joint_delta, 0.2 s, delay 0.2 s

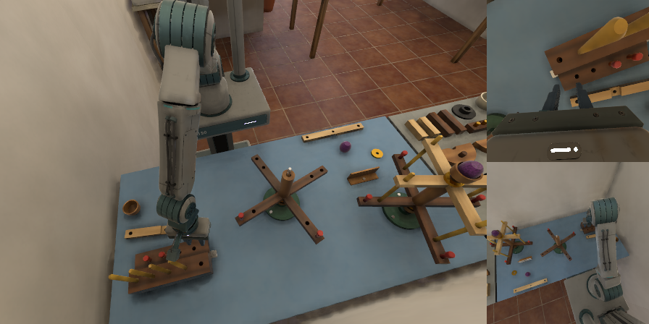R joints 2 43 -18 105 25 28 -20, 577 -150 110, 13 -5 -99, -29 -96 1, 31. Torso joints 550. Base. Camera 767 -11 799, -53 9 -84, 24 97 -5

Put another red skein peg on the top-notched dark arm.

R674539581427456524284500 B500500500
